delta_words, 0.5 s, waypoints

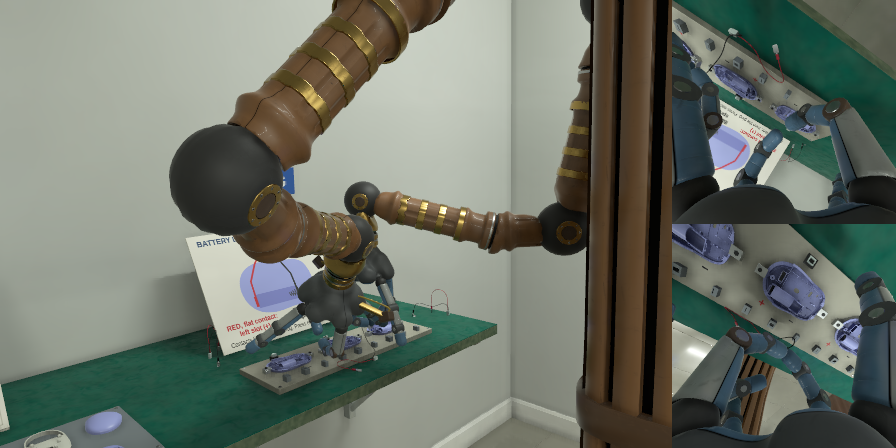R 56 382 1142, 0 100 0, 86 0 50, 0, tips 0 -8 163, 123 0 174, 1 8 163, -123 0 174. L -49 374 1043, -24 82 52, 35 57 -74, 12, tips 0 16 163, 145 -1 159, 0 -16 163, -146 0 158. Base. Camera 1302, -1 13 99, 100 4 0

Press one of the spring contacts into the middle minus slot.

R left 4 down 5 away 5 tipaway 0t500503498i507500496m500496497r493500496 L up 3 near 2 tipaway 0 close 1t500500500i501501498m500500500r500500500 B500500500
